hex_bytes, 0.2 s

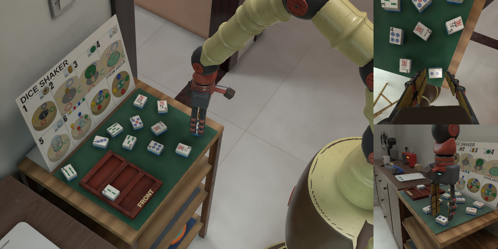R 96 1338 1036, 0 100 0, 22 0 97, 54. Camera 1396, 3 79 61, 100 -4 0

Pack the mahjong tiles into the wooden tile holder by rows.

8067F289280080080096D
